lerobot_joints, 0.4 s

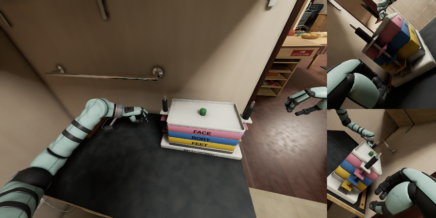R joints 73 64 -24 58 155 -109 -30, 623 -316 197, 5 34 -94, 21 91 35, 14, tips 13 26 105, 18 53 105, 3 53 105. L joints 43 54 -9 95 117 -70 -26, 593 223 87, 24 -36 -90, -40 81 -43, 0, tips 21 -39 69, 14 -44 106, 5 -37 65. Torso joints 132. Base. Head 14 24. Camera 233 22 486, 74 22 -64, 23 -97 -7
{"right_j1.pos": 73.2, "right_j2.pos": 64.1, "right_j3.pos": -23.9, "right_j4.pos": 58.5, "right_j5.pos": 155.4, "right_j6.pos": -109.1, "right_j7.pos": -29.6, "right_grip.pos": 17, "right_thumb_x.pos": 13.1, "right_thumb_y.pos": 26.1, "right_thumb_z.pos": 104.5, "right_index_x.pos": 17.6, "right_index_y.pos": 52.6, "right_index_z.pos": 105.3, "right_middle_x.pos": 3.0, "right_middle_y.pos": 52.8, "right_middle_z.pos": 105.4, "left_j1.pos": 42.6, "left_j2.pos": 54.1, "left_j3.pos": -9.1, "left_j4.pos": 95.5, "left_j5.pos": 116.9, "left_j6.pos": -70.1, "left_j7.pos": -25.5, "left_grip.pos": 0, "left_thumb_x.pos": 20.6, "left_thumb_y.pos": -39.1, "left_thumb_z.pos": 69.0, "left_index_x.pos": 13.9, "left_index_y.pos": -44.1, "left_index_z.pos": 105.8, "left_middle_x.pos": 4.7, "left_middle_y.pos": -36.8, "left_middle_z.pos": 65.4, "t1.pos": 132.2, "forward.pos": 0.0, "left.pos": 0.0, "turn_left.pos": 0.0, "pan.pos": 13.9, "tilt.pos": 24.1}

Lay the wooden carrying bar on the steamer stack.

{"right_j1.pos": 73.2, "right_j2.pos": 64.0, "right_j3.pos": -23.9, "right_j4.pos": 58.4, "right_j5.pos": 155.3, "right_j6.pos": -109.1, "right_j7.pos": -29.6, "right_grip.pos": 18, "right_thumb_x.pos": 13.1, "right_thumb_y.pos": 26.2, "right_thumb_z.pos": 104.5, "right_index_x.pos": 17.7, "right_index_y.pos": 52.6, "right_index_z.pos": 105.4, "right_middle_x.pos": 2.8, "right_middle_y.pos": 53.3, "right_middle_z.pos": 104.7, "left_j1.pos": 46.3, "left_j2.pos": 51.0, "left_j3.pos": -11.6, "left_j4.pos": 90.9, "left_j5.pos": 115.1, "left_j6.pos": -70.1, "left_j7.pos": -26.8, "left_grip.pos": 0, "left_thumb_x.pos": 18.4, "left_thumb_y.pos": -37.9, "left_thumb_z.pos": 68.2, "left_index_x.pos": 13.9, "left_index_y.pos": -41.2, "left_index_z.pos": 104.8, "left_middle_x.pos": 4.7, "left_middle_y.pos": -36.2, "left_middle_z.pos": 62.9, "t1.pos": 132.2, "forward.pos": 0.0, "left.pos": 0.0, "turn_left.pos": 0.0, "pan.pos": 13.7, "tilt.pos": 24.2}
